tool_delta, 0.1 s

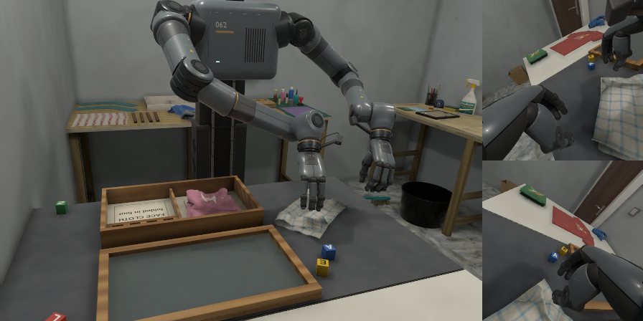R 218 448 879, 3 100 -5, -9 -5 -100, 29, tips 17 26 123, 26 71 125, 6 72 124, -15 73 121. L 403 440 1007, -26 96 4, -17 -8 98, 34, tips 17 -21 123, 26 -72 124, 6 -72 125, -15 -73 121. Base. Camera 541, 1 36 93, 100 -4 0

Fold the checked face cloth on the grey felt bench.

R494476498501501499505t499495501i500501501m500500500r500500500 L505497500499498516501t500500500i500500500m500500500r500500500 B500500500
